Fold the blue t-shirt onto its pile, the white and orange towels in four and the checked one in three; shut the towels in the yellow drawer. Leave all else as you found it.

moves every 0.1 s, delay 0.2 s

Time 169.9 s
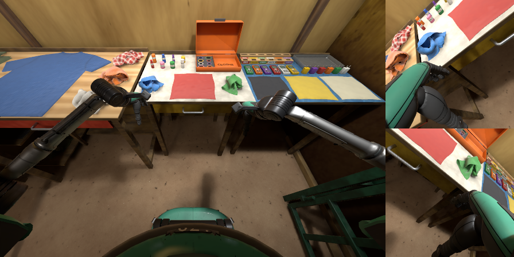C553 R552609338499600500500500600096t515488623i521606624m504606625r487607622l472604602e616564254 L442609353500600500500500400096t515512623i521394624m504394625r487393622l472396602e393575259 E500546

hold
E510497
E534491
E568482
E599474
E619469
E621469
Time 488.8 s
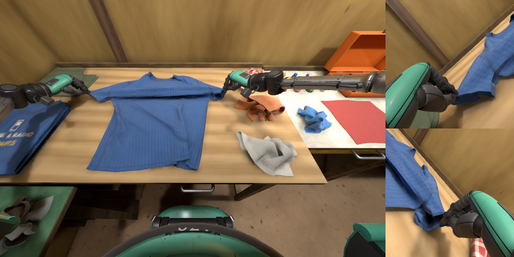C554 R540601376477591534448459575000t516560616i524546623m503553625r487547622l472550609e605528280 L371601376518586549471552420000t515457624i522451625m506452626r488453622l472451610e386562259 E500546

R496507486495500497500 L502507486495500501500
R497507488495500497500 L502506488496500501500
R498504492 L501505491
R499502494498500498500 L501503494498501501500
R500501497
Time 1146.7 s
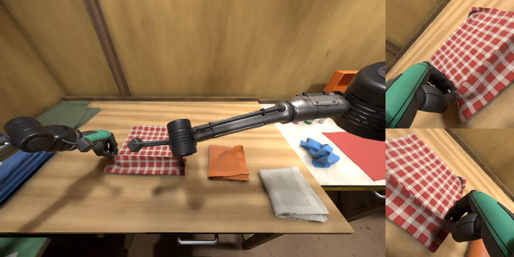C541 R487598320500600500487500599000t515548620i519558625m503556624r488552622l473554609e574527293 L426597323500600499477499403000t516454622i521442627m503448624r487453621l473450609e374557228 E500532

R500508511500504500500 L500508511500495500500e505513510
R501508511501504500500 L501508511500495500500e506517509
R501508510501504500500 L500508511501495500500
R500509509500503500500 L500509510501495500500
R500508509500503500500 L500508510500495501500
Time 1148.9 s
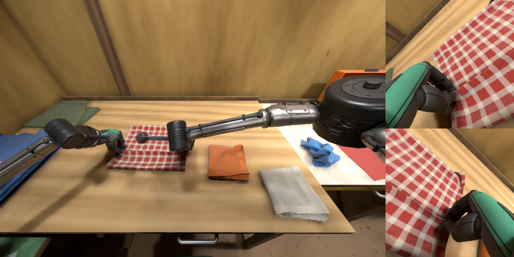C542 R487606331500600500500500600000t516548620i520558625m503556624r488552622l473554609e569533295 L426606334500600500495500400000t516454622i520441627m503448624r487453621l473450609e379567237 E500532

Rt499488504 Lt498510503m500495501r500494500l500495500
Rt499490504i500498500m500501501l500502500 Lt498509502m500496501l500496500
Rt500495501i500502500m500502500r500503500l500502500 Li500498500m500497501r500497500l500495500
Rt500498500r500502500l500502500 Lt500502500m500498500
R500499501t501498499i500504500m500504500r500504500l500504500 L500499501t500502499i500496500m500497499r500496500l500496500
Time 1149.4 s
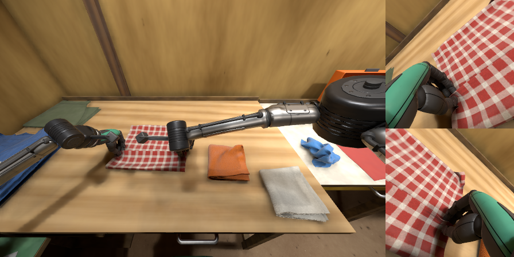C542 R487607331500600500500500600006t515535625i521556626m504557625r488557622l473559609e569533295 L426606334500600500495500400006t515464625i521444625m504443626r487443622l473442609e379567237 E500532

Re498496500 Lm500498499
R500499501t500497500i500504500m500504500r500504500l500504500 L500499501t500504500i500495500m500496500r500495500l500496500
R500499501t500497500 L500500501
R500500501t500496500i500505500m500504500r500504500l500504500 L500500502t500504500i500495500m500496500r500496500l500496500
R500500502i500503500 Li500497500m500497500
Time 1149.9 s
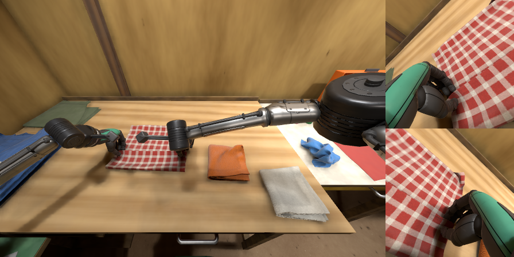C542 R487606331500600500500500600014t515532625i521561625m504561625r488562622l473564609e569532295 L426606334500600500495500400014t515468624i521439625m504439625r487438621l473436609e379567238 E500532

Rt500496500i500504500m500504500r500504500l500504500 L501499501t500504500i500496500m500496500r500496500l500496500
R500499501m500503500 L501499501
R500499501t500496500i500504500m500504500r500504500l500504500 Lt500505500i500496500m500496500r500496500l500496500
L500499501
R500499501
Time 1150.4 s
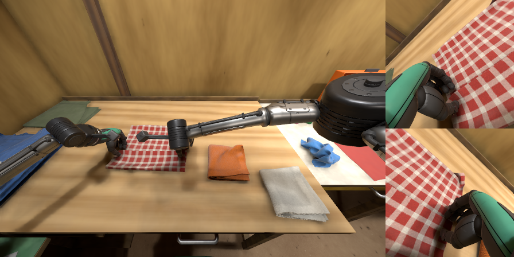C542 R487606332500600500500500600024t515527624i521566625m504567625r488567622l473569609e569532295 L426606335500600500495500400024t515473624i521433625m504433625r487433621l473431609e380568238 E500532

Rm500501500
Rt500499500
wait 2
R500498500 L500498501
R500495501 L500495502
R501491504 L500492503
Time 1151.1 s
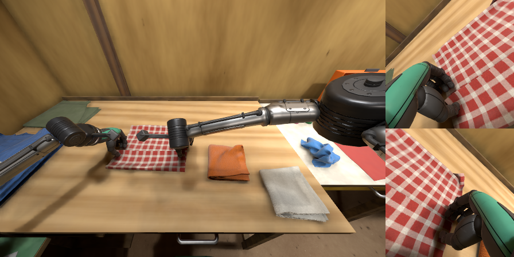C542 R487606332500600500500500600030t515524624i521569625m504569625r488570622l473571609e569532295 L426605336500600500495500400030t514476624i521431625m504431625r487431621l473429609e380568239 E500532

R501489506 L500489505
R501488508 L500489509
R501488510 L499490512
R500490512 L499491514500499500500
R501492514501500500500 L499493515501499500500
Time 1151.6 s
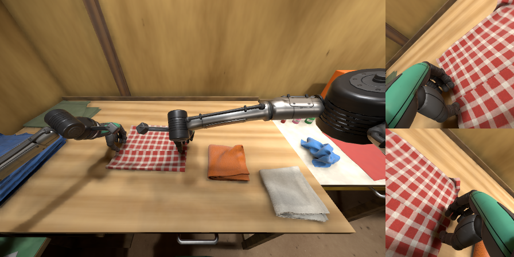C542 R487601336500600500500500600030t515524624i521569625m504569625r488570622l473571609e569530295 L426601339500600500495500400030t514476624i521431625m504431625r487431621l473429609e381569242 E500532

R501493516 L499495517501499500500
R501493518 L499496519501499500500
R501495517501500500500e496496500 L499497519
R501495517 L498498519501499500500
R501494518 L498497519
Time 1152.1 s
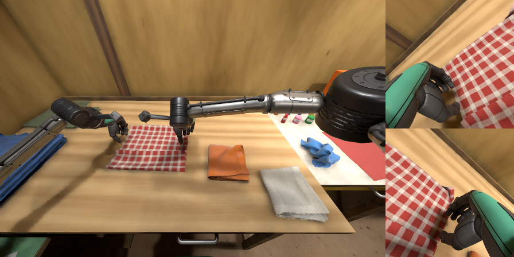C542 R488597344500600501500499600030t515524624i521569625m504569625r488570622l473571609e569530295 L425598348500600501496501400030t515476624i521431625m504431625r487431621l473429609e385572249 E500532

R502496518 L499497519501498500500
R502495518501500500500 L498496520
R502495518 L499497519501499501500
R501495516 L499497518
R501496514501500500500 L499497516501499500500
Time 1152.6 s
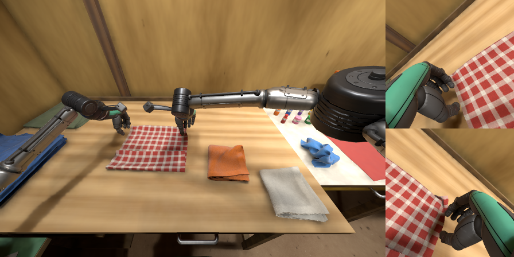C542 R488595354500600502500498600030t515524624i521569625m504569625r488570622l473571609e567529295 L424597359500600502499502400030t515476624i521431625m504431625r487431621l473429609e391574257 E500532

R501496510 L499498511
R501497507 L499499507
L500499503
hold
hold
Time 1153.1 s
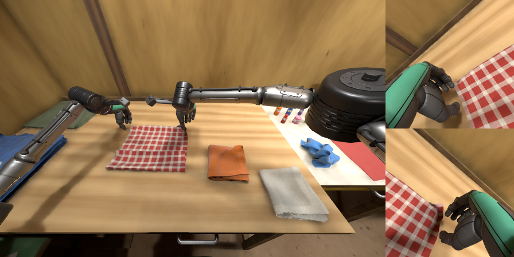C541 R489593360500600503500497600030t515524624i521569625m504569625r488570622l473571609e565530295 L424596365500600502499502400030t515476624i521431625m504431625r487431621l473429609e395573263 E500532

R500501497t500502500i500499500m500499500r500497500l500497500 L500500497t501500500r500503500l500502500
R500501494t501509498i499496499m500498499 L500500493t501493499i500503500m500502500
R499502490t500503500i500499500m500499500l500498500 L500501488t500498500i500501500r500502500
R499503486t501508498i500495499m500498499e504496499 L500501483t500495500i500502500l500501500
R499504482t500497501i500500501m500499501e505496499 L500502480t501487497i500507498m500504499
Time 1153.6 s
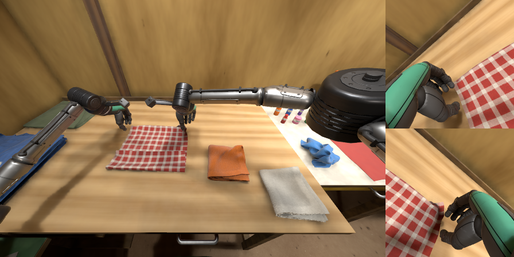C542 R489594358500600503500497600024t515529624i521567625m504568625r488567622l472569609e565530295 L424596363500600503500503400026t515473624i521432625m504432625r487433621l473430609e394574262 E500532

R499504480t500502500i500499500m500499500e505498499 L500502478t500499500i500501500m500501500
R498505480t499496501i500501500e504499499 L500502477t501493498i500505499m500503499
R498505480 L500503477t499508502i500497501m500499501
R498505480i500501500 L500503477
R499505480 L500503478
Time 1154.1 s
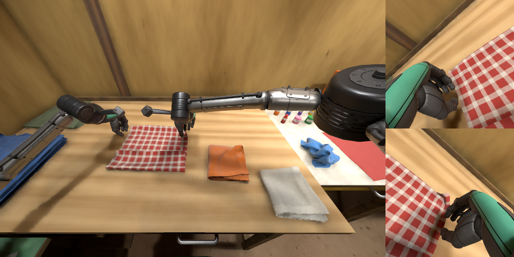C541 R488596349500600503500497600022t515529624i521565625m504567625r488567622l472569609e567529295 L424597352500600503500503400015t516466623i521436624m504435625r487433621l473431609e388573253 E500532

R499505480 L500502478
R499505480 L500502478
R499504482 L500502479
R498504484e499498500 L500502481
R499503488 L500501486
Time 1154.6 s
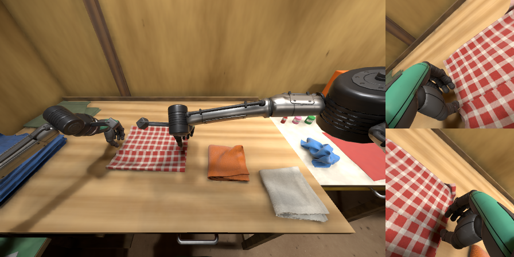C541 R487599338500600503500497600024t515528624i521566625m504567625r488567622l472569609e569530295 L423599340500600503500503400024t515473624i521434625m504434626r487433621l473431609e382570243 E500532

R499501492 L500501491
hold
hold
R500500500
hold
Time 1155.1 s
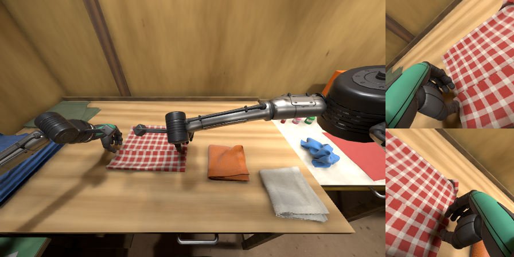C541 R487600333500600503500497600024t515528624i521566625m504567625r488567622l473569609e569529295 L424600335500600503500503400024t515473624i521434625m504434626r487433621l473431609e379566237 E500532

hold
R500501500 L500501500
R500502500 L501502500
R500505500 L501505499
R500507500 L501506499
R500508499501500500500 L501508499501500500500
R501508500 L501509499e499499498
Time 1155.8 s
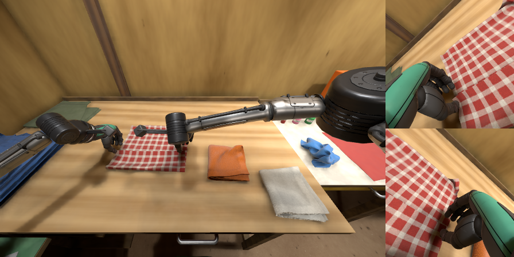C542 R487601333500600503500497600024t515528624i521566625m504567625r488567622l472569609e569530295 L424601335500600503500503400024t515473624i521434625m504434626r487433621l473431609e379567237 E500532

R501509500 L501509499
R501509500 L501508500
R500509500 L501508500
R500508500 L501507500
R500505500 L501505499
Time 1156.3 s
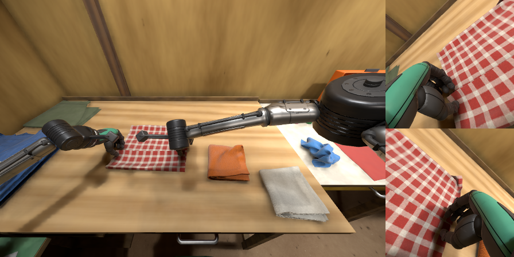C542 R487606333500600503500497600024t515528624i521566625m504567625r488567622l473569609e569532295 L424605335500600504500504400024t515473624i521434625m504434626r487433621l473431609e379567236 E500532

R501503500 L501503499
hold
hold
hold
R500500499501500500500t500502500i500498500m500498500r500498500l500498500 L500500499501500500500t501499500i500502500m500502499r500502500l500502500
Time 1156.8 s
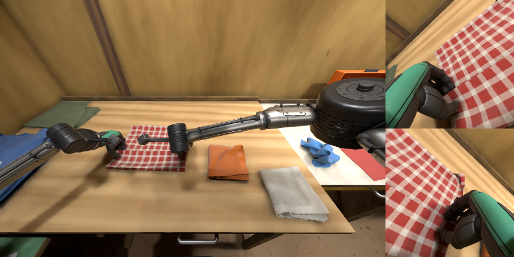C542 R487608333500600504500496600024t515528624i521566625m504567625r488567622l472569609e568534295 L425608335500600504500504400023t514472624i521434625m504434626r487433621l473431609e379568236 E500532

R500500498502500500500t500504499m500499500r500495500l500495500e498497500 L500500498t501495499i500501500r500506500l500506500
R500500497t501515496i500493498m500497499l500495500 L500500497502500500500t502486497i500506499m500504499l500506500
R500500497502500500500t500504500i500497500m500496500 L500500497t500496500i500503500m500504500r500503500
R500500496503500500500i500497500r500498500l500497500 L500500497502500500500i500504500r500502500l500502500
R500500496504500500500t500498502i500498501m500497501r500496500l500496500 L500500497504500500500t499502502i500503501m500504501r500503500l500503500
R500499496504500500500t500501501i500496500m500496500 L500500497505500500500t500499501i500504500m500504500
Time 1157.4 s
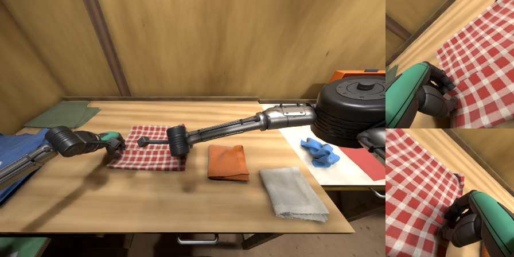C541 R487609333500600506500494600013t515536623i521562624m504564625r488562622l472564609e568533295 L425608334500600506500506400010t516463623i521438625m504438625r487438621l473437609e378567234 E500532

R499500496505500500500t500502500i500496500m500495500r500495500l500495500 L500500496505500500500t500498501i500504500m500505500r500505500l500505500
R500500496505500500500t500504500i500495500m500495500r500495500l500495500 L500500496505500500500t500497500i500505500m500505500r500505500l500506500
R500500496505500500500t500504500i500495500m500495500r500495500l500495500 L500500496505500500500t500497500i500505500m500505500r500505500l500506500
R500501497505500500500i500495500m500495500r500495500l500495500 L500501497505500500500t500496500i500505500m500505500r500505500l500506500
R500501498504500500500t500504500i500493500m500495500r500495500l500495500 L500501498504500500500i500507499m500506499r500505500l500506500
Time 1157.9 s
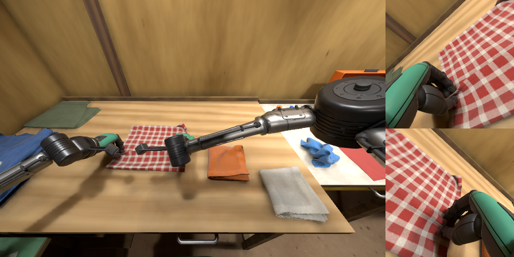C541 R487608331500599514500486599007t515536624i521559626m504558625r488556622l472558609e568533295 L424608332500599514500514401004t515462624i521442626m504444625r487444622l472442610e376563230 E500532

Rt500504500i500494500m500495500r500495500l500495500 Lt500495500i500507499m500507499r500505500l500505500
Rt500505500i500492499m500494500r500495500l500495500 Lt500494500i500508499m500507499r500505500
R500501500500500500500t500507500i499492498m500493499 Lt501496499m500504499
Rt501510497i499491497m500495498 Lt502482494i499512496m501506497
Rt502524490i498484494m501491495 Lt504468486i498519492m501510494
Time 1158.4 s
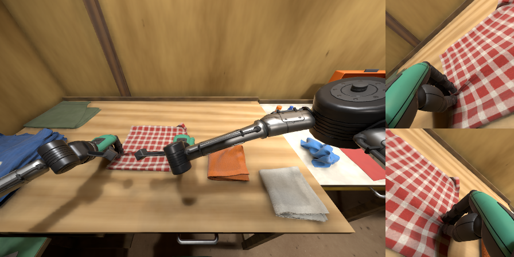C541 R487608330500598520500480598001t515538625i522554627m504554627r488549622l472550609e567534296 L425607332500598520499520402000t514461626i522445627m504448627r487451622l472450610e376562228 E500532

Rt504537482i497477490m501487493 Lt505460479i497523489m501513493
Rt505540479i496476488m501486492 Lt506461480
Ri496477489
hold
hold
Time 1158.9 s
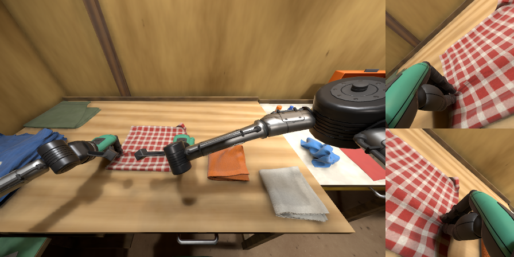C541 R487608330500598520500480598000t515538626i522551626m502553627r488547622l472549609e567534295 L425607332500598520500520402000t514458625i520447626m501450626r487453622l472451610e376562228 E500532

Rm504487493
hold
R500500501 L500500500
R500499502498500500500 L500499501498500500500
R500497504496500500500 L500497504497500500500
R501495505496500500500 L500495506496500500500
R501494506495500500500 L499494507495500500500
R501494507494500500500e502493499 L500494507494500500500
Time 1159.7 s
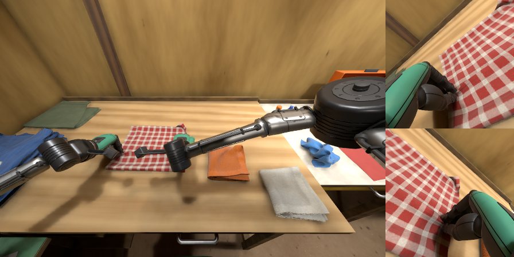C542 R487608331500599517500483599000t514539625i521552626m501553627r488547622l472549609e568534295 L425607332500598517499517402000t514458625i521447626m501450626r487453622l472451610e376562229 E500532

R500494508495500500500 L501495507495500500500
R500495508497500500500 L501495508496500500500
R501497508497500500500 L501497509497500500500
R502498509497500500500 L501498509497500500500
R501500508497500500500 L501500508497500500500
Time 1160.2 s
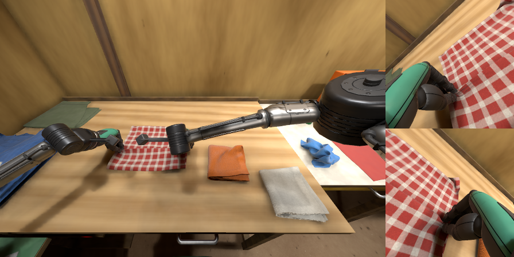C541 R487605334500600509500491600000t514538625i521552626m501553627r488547622l472549609e568531295 L425605336500600508499508400000t514457625i521447626m502450626r487453622l472451610e378566235 E500532

R501501508497500500500 L501501509497500500500
R501502508497500500500 L501502509497500500500
R501503508498500500500 L501503508
R500504507498500500500 L501504507498500500500
R500504506 L500503507
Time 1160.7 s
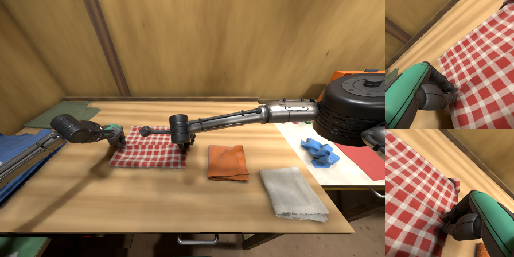C541 R488605339500600503500497600000t514538625i521552626m501553627r488547622l472549609e569532295 L425605341500600503499503400000t514457625i521447626m501450626r487453622l472451610e382571242 E500532

R500503505 L500503505499500500500
R501502503499500500500 L500502503
hold
hold
hold
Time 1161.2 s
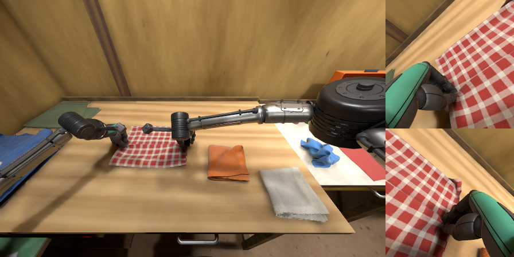C541 R488607342500600500500500600000t514538625i521552626m501553627r488547622l472549609e568534295 L426606343500600500499500400000t514457625i521447626m501450626r487453622l472451610e384573245 E500532

R500500500501500500500
R500499500502500500500t504533485i498481491m503489494r500501500l500502500 L500499500502500500500t504471486i498519492m503508495r500499500l500499500
R500499501502500500500t502514494i499494497m503498497r500507500l500507500 L500499501t502490495i499504498m502500498r500493500l499494500
R500499502503500500500t501505498i500499499m502498498r500506500l501505500 L500499501502500500500t501499499i499503499m502499499r500495500l500496500
R500499502t501496499i501506499m502505498r500510500l500508500 L500499502502500500500t500507500i499494500m501493499r501493500l500490500
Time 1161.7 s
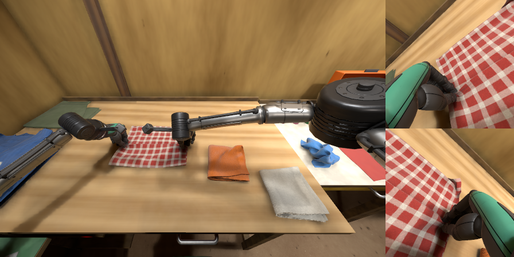C541 R488607342500600502500498600000t514539625i521553626m501553627r488547622l472549609e568534295 L426606344500600502499502400000t515457625i522447627m502450626r487453622l472450610e384573245 E500532

R500499502502500500500t501499500i500502499m501501499r500503500l500504500 L500499502503500500500t501504500i500501498m502497499r500498500l500497500
R500499502502500500500t501494499i500507498m502507499r500507500l500506500 L500499502t500508499i500495497m502492499r500493500l500495499
R500499501503500500500t500497500i500503500m501503500r500503500l500504500 L500499502502500500500t500503500i500499499m501498500r500497500
R500499502t500493500i500507500m500507500r500508500l500507500 L501499502503500500500t500507500i500493500m500494500r500492500l500493500
R500499502502500500500t500497501i500503501m499503501r500504500 L501499502t500504501
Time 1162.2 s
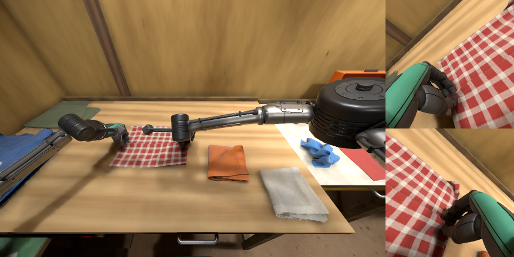C541 R488607343500600506500494600008t515536624i521558625m504558625r488557622l472559609e568534295 L425606345500600505499505400006t515464624i521444624m505442625r487444622l472442609e384573244 E500532

R500499502502500500500t500494500i500506500m499506500r500507500l500508500e499496500 L500499502502500500500t500507500i500492500m499493500r500491500l500491500
R500499501502500500500m500504500 L500499502502500500500r500494500
R500499501502500500500
Rt500498500 Ll500499500
R500500500
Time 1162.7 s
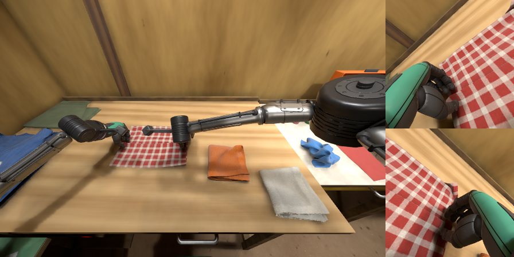C542 R488606344500600510500490600022t515529624i521566625m504565625r488566622l472568609e567533295 L426606346500600510499510400022t515472624i521434625m504435625r487434622l472432609e384573243 E500532

L500500500
Rt500499500i500501500m500501500r500501500l500501500 Lt500501500i500499500m500498500r500499500l500499500
R500497501t500499500 L500498501
R500495502 L500495502
R500491505 L499491505
R501489507t500497500i500502500m500502500r500502500l500502500 L499489508t500503500i500498500m500498500r500498500l500498500
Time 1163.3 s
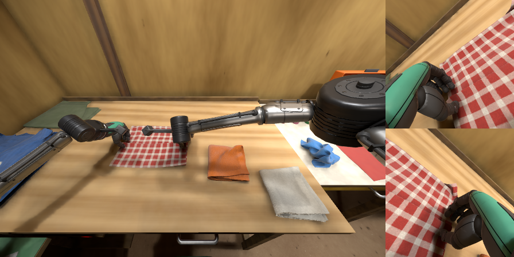C542 R488606345500599510500490599025t515527624i521567625m504567625r488567622l472570609e567533295 L426605347500600510499510400025t515473624i521433625m504433625r487432622l472430609e384574244 E500532

R501488510500502500500 L498488511
R501490513500505500500t500498500m500502500r500502500 L497489513500501500500
R501491515500506500500 L496489515501502500500
R502492516500507500500 L495491517501502500500
R502493517500507500500 L495492518500502500500
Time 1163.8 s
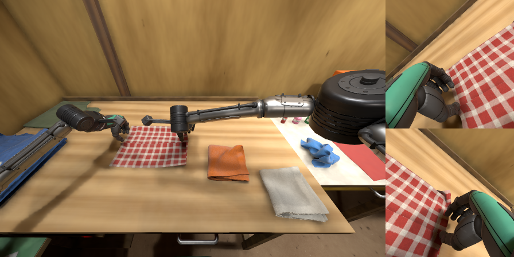C541 R488601350501599510505490599030t515524624i521569625m504569625r488569622l472571609e566531295 L424600352500600509498509400030t515476624i521431625m504431625r487430622l472429609e386573248 E500532

R501494518500507500500e489498501 L495493519500503500500
R502495518500507500500e488498501 L495493519
R502495519500507500500 L494493519501502500500
R502494518500507500500 L494493519501502500500
R502495518501506500500 L495494519500502501500
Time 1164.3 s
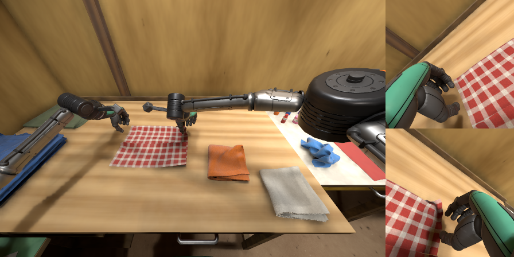C542 R489597359502600509518490598030t515524624i521569625m504569625r488570622l472572609e561531296 L422595362501600510494510401030t515476624i521431625m504430625r487430622l472428609e390573256 E500532

R502495517501506500500 L495494518500502501500
R501496515500505500500 L496494515500502500500
R501496511500504500500 L496495511
R500497506 L498497507
R500498503501501500500
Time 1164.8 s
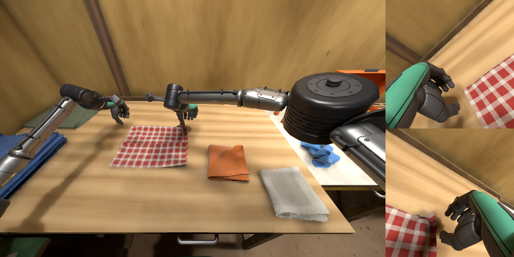C542 R490595369503600509528491595030t515524624i521569625m504569625r488570622l472572609e555532296 L419593371501600509490509401030t515476624i521431625m504430625r487430622l472428609e394572264 E500532

hold
L500499500
hold
Rt500501500
R500501501499499500500
R500503502499498500500
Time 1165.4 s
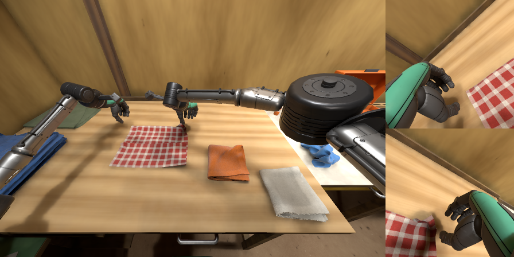C542 R490595370503599510530490595030t515524624i521569625m504569625r488570622l472572609e553533296 L419592373501600510490510401030t515476624i521431625m504430625r487430622l472428609e395571266 E500532

R498505504499496500500
R498507506498494501500
R497508507497493501500
R498509507497493501500
R497510506497492501500
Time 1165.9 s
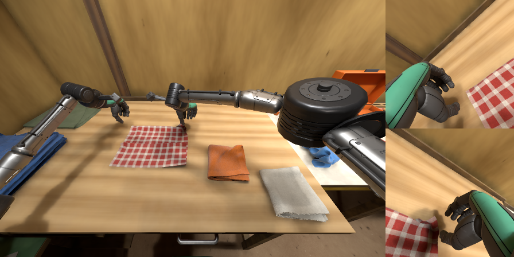C542 R489597372502600507523493597029t515525624i521569625m504569625r488570622l472572609e553534296 L419592373501600510490510401030t515476624i521431625m504430625r487430622l472428609e395571266 E500532

R497510506497492501500
R498510505497493500500
R498511504497495500500
R498511503498496501500
R498510501498497501500e496503500
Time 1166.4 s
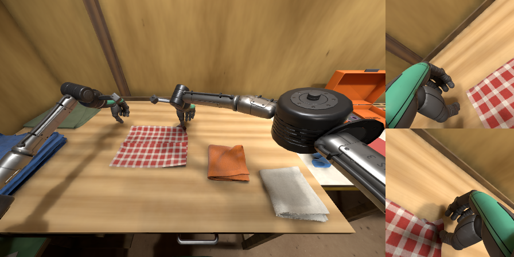C542 R488603375501600501510499600029t515525624i521569625m504569625r488570622l472572609e551538296 L419592373501600510490510401030t515476624i521431625m504430625r487430622l472428609e395571266 E500532

R499507500
R499503501499499500500
R500502500
hold
hold
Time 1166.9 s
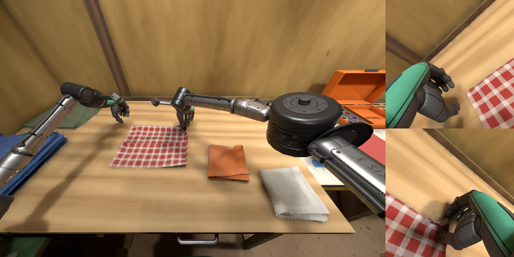C542 R487607376500600498506502600029t515525624i521569625m504569625r488570622l472572609e549540296 L419592373501600510490510401030t515476624i521431625m504430625r487430622l472428609e395571266 E500532

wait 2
R500500499t500501500r500496500l500496500
R500500497t501507499i499497500m500499500r500495500l500495500
Rt500502500i500499500m500498500r500498500l500498500
R501499497t500504500i500496500m500495500r500495500l500495500
R500499497t500503500i500496500
Ri500496500m500495500r500495500l500495500
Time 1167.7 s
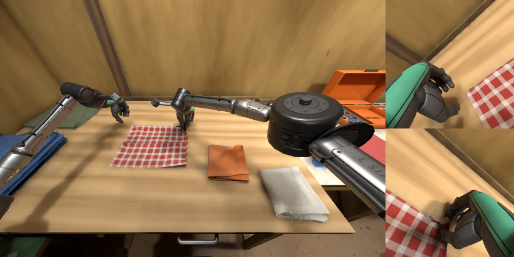C542 R487607375500600498506502600024t515529624i521568625m504568625r488566622l472568609e550541296 L419592372501600510490510401030t515476624i521431625m504430625r487430622l472428609e395571266 E500532

R499500498t500503500i500496500m500495500r500496500l500496500
R500500497t500503500i500496500m500495500r500495500l500495500
R500499497i500496500m500495500
R500499498t500503500i500495500m500495500r500494500l500495500
R500500498t500503500i500495500m500495500r500494500l500495500
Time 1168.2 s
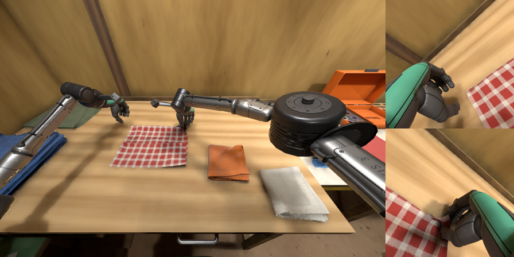C542 R487607374500600498506502600014t515533624i521562625m504561625r488560622l472561609e551540296 L419592372501600510490510401030t515476624i521431625m504430625r487430622l472428609e395571265 E500532

R500500498t499504500i500495500m500495500r500494500l500495500
Rt499504500i500495500m500495500r500494500l500494500
Rt500504500i500495500m500495500r500494500l500494500
Rt500504500i500495500m500495500
Rt500505500i500494499m500494500
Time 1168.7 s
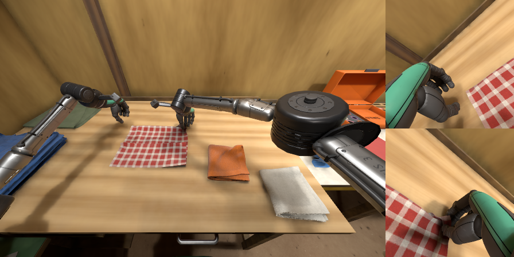C542 R487607373500600498506502600002t515537624i521555625m504554625r487551622l472554609e551540296 L419592372501600510490510401030t515476624i521431625m504430625r487430622l472428609e395571266 E500532

Rt500507499i500493498
Rt501510497i499493498m500496498
Rt503524491i498486495m501492495
Rt505536483i497480491m501488493
Rt505539480i497478490m501487493
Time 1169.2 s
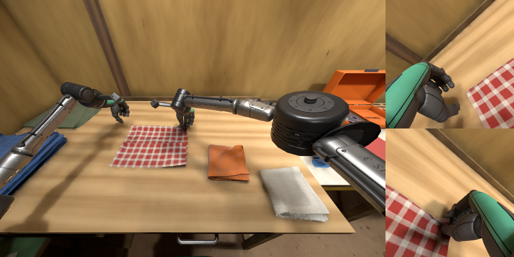C542 R487607373500600498506502600000t515537626i522552626m504551627r487547622l472549609e551540296 L419592372501600510490510401030t515476624i521431625m504430625r487430622l472428609e395571266 E500532

hold
hold
Rm500489494
hold
R500498500
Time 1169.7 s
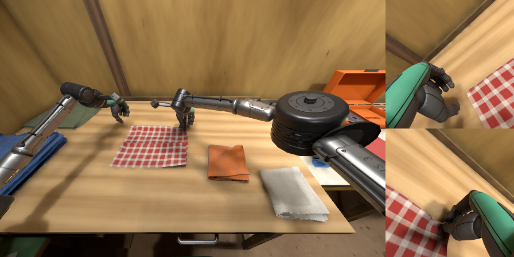C542 R487607373500600498506502600000t516541624i523551626m506548626r487547622l472549609e551540296 L419592373501600510490510401030t515476624i521431625m504430625r487430622l472428609e395571266 E500532

R501497500
R502495501501499500500
R503493501
R503490501501499500500
R503489501
